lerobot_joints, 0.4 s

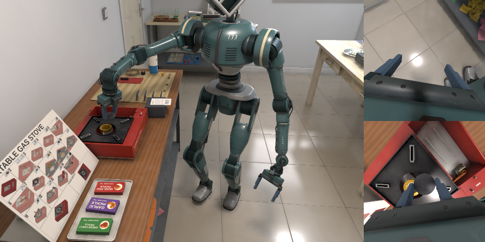R joints 74 33 -69 56 61 -97 -67, 597 -337 944, -1 -21 -98, -100 5 0, 52. L joints -11 18 -1 35 -64 25 -121, 224 370 467, 51 -17 -84, -35 -94 -2, 110. Torso joints 431. Base. Camera 1373 574 1618, -71 -46 -53, -54 84 -1
{"right_j1.pos": 74.5, "right_j2.pos": 32.9, "right_j3.pos": -69.5, "right_j4.pos": 56.4, "right_j5.pos": 61.3, "right_j6.pos": -97.5, "right_j7.pos": -67.4, "right_grip.pos": 47, "left_j1.pos": -11.3, "left_j2.pos": 18.5, "left_j3.pos": -1.3, "left_j4.pos": 35.3, "left_j5.pos": -64.4, "left_j6.pos": 24.6, "left_j7.pos": -121.3, "left_grip.pos": 100, "t1.pos": 430.9, "forward.pos": 0.0, "left.pos": 0.0, "turn_left.pos": 0.0}

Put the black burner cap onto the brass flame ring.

{"right_j1.pos": 74.4, "right_j2.pos": 33.1, "right_j3.pos": -69.4, "right_j4.pos": 56.7, "right_j5.pos": 61.3, "right_j6.pos": -97.5, "right_j7.pos": -67.3, "right_grip.pos": 39, "left_j1.pos": -11.5, "left_j2.pos": 18.5, "left_j3.pos": -1.2, "left_j4.pos": 35.6, "left_j5.pos": -64.4, "left_j6.pos": 24.5, "left_j7.pos": -121.4, "left_grip.pos": 100, "t1.pos": 430.9, "forward.pos": 50.5, "left.pos": 24.8, "turn_left.pos": 0.0}
